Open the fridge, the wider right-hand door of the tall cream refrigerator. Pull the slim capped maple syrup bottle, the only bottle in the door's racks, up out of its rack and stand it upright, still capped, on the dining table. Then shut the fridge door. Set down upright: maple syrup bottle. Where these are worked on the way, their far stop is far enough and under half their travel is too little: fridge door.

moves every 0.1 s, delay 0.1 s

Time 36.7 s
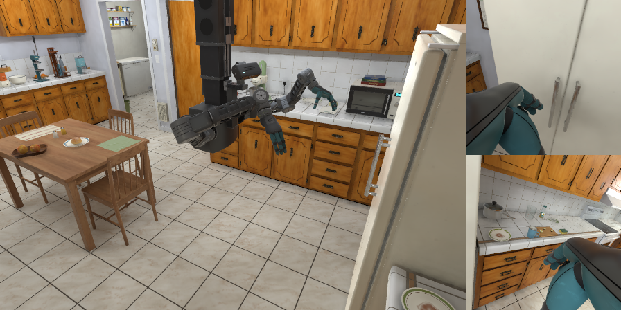C527 R549628516525597494517490402096t515488623i521606624m504606625r487607622e449611520 L630621627496581441400494499096t515512623i521394624m504394625r487393622e594642722

hold
R500497500 L500497500
R500490500e500491500 L500490500e500491500
R500482500e500482500 L500481500e500482500
R500477500e500477500 L500476500e500477500
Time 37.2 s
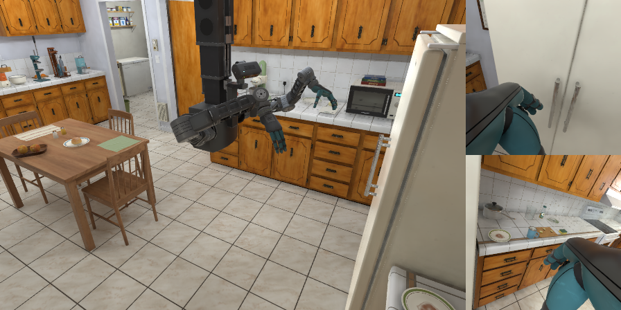C527 R549626516525597494517490402096t515488623i521606624m504606625r487607622e449610520 L630619627495581441400494499096t515512623i521394624m504394625r487393622e594641722

R500478500e500478500 L500478500e500478500
R500480500e500479500 L500481500e500480501
R500488500e500485499 L500488500e500486502
hold
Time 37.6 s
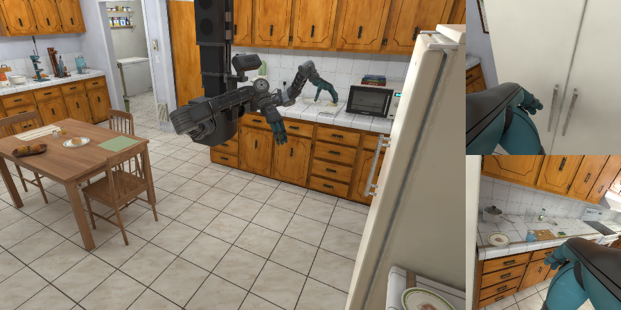C527 R549616516525597494517490402096t515488623i521606624m504606625r487607622e449600520 L630609627496581441400494499096t515512623i521394624m504394625r487393622e594631722

hold
R500500500
hold
hold
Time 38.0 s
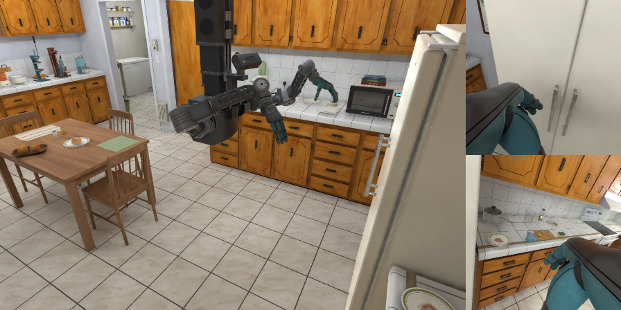C527 R549616516525597494517490402096t515488623i521606624m504606625r487607622e449599520 L630609627496581441400494499096t515512623i521394624m504394625r487393622e594630722

L500500500 B504500501
B514500506
B529500512
B544500517
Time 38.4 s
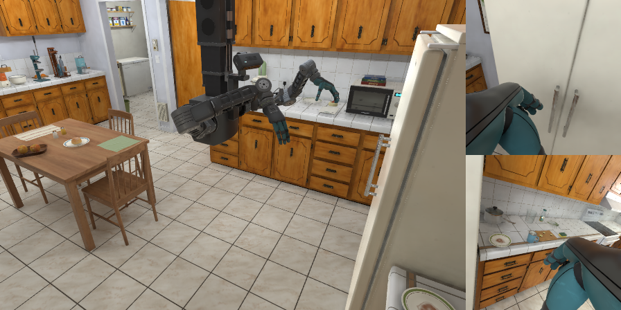C527 R554616515525597494518490402096t515488623i521606624m504606625r487607622e451599519 L633609627496581441400494498096t515512623i521394624m504394625r487393622e596630722

B555500520
B559499522
B559498523
B553498521
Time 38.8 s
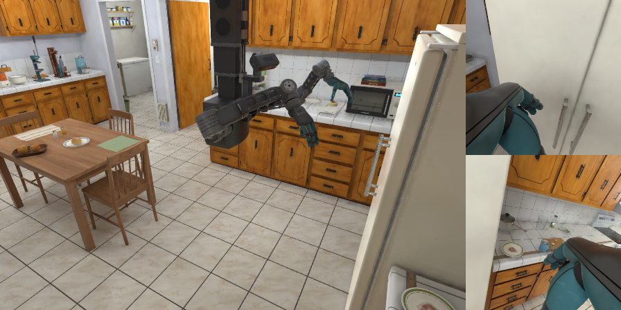C527 R582616508525597496524490403096t515488623i521606624m504606625r487607622e477599507 L655609625500581441401494492096t515512623i521394624m504394625r487393622e610630718

B543497517
B529497512
B514499506
hold
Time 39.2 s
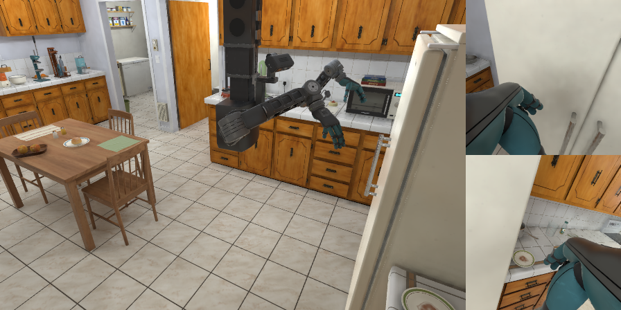C527 R602615504525597497528490405096t515488623i521606624m504606625r487607622e501599497 L670608624502581441401494487096t515512623i521394624m504394625r487393622e622630714

hold
hold
hold
hold
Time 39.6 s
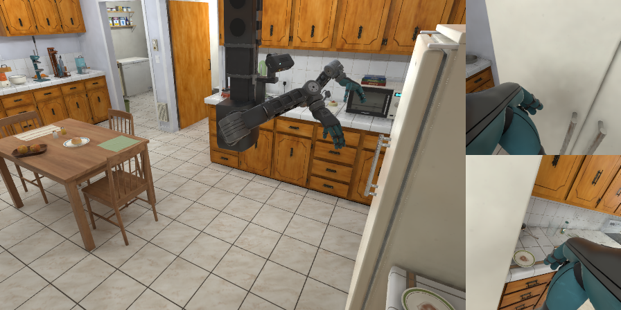C527 R602616504526597497528490405096t515488623i521606624m504606625r487607622e502599497 L669609624502581441401494487096t515512623i521394624m504394625r487393622e622630714

hold
R510513509509502495500t500509501i500491501m500491500r500491500 L500514502499499499500t500496501i500505501m500505500r500505500
R521526518519504491500t500512501i500488501m500488500r500488500 L501530504498499499500
R526534524525506489500t500513501i500487501m500488500r500488500 L502544506497499499500i500506501m500505500r500505500
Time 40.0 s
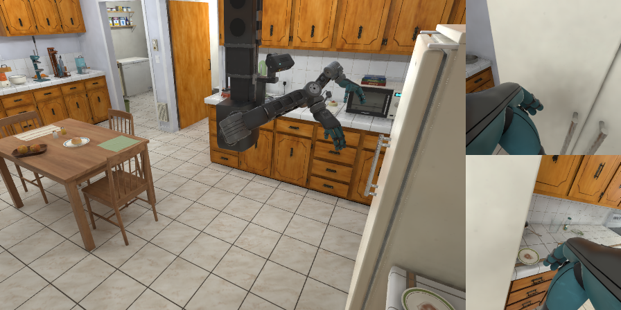C527 R605619507530595505526497404092t515493624i521600626m504601625r488601622e502599496 L669612625504580440401495486096t515510624i521398625m504396625r488396622e622631715

R526533528529508488500t500512500i500489500m500488500r500488500 L502548506496498498500t500496501i500502500m500501500r500504500
R524536532534511489500t500504500i500498500m500499500r500494500 L502552506495498498500t500489502i500505501m500502500
R521536535538514491500t500514500i500493500m500496500r500494500e505516494 L503553506495498498500t500495501i500502500e479517530
R517534535540517494500t500504500i500499500m500499500e504516495 L505553505495498498500t500491501i500505501m500504500
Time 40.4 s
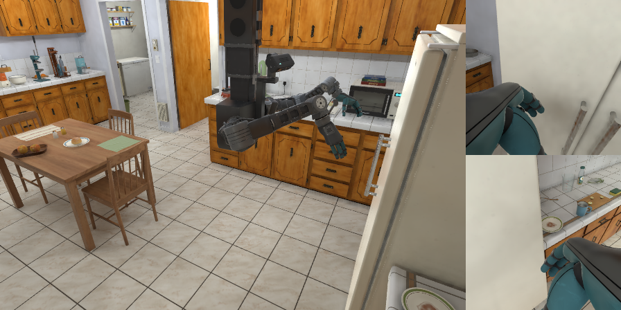C527 R617633521548579539515536408070t515505624i521589626m504591625r488589622e506606494 L671633627507576436401496484086t515502625i521403626m504400625r488401622e616642727

R514530534541519496500t501515500i500492500m500494500e503517495 L506553504496498498500t500502500i500499500m500501500
R511527531541520499500t500497500i500500499e502517495 L507553503496498498500t500505499i500497499
R508523528540521502500 L509552503495498498500
R506521525539522505500i500502500 L511553502495498498500
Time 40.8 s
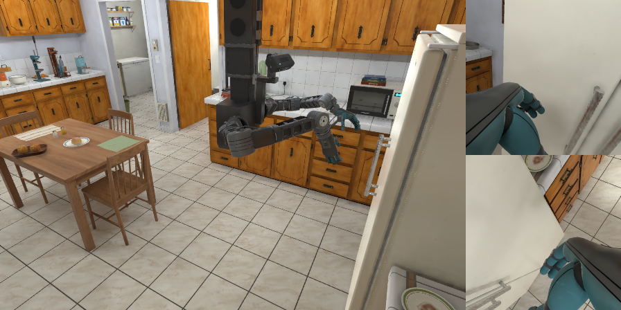C527 R623644536565545561496582443056t515514625i521584625m504586625r488586622e508613492 L673655628511572431402498482086t515503625i521403626m504401625r488401622e608647736

R505519523539522508500 L512552501496498498500
R505517520538522510500 L513550500496497498500
R505516517537523511500t500499500 L512546499496498498500
R505515514536523512500 L510539500497498499500
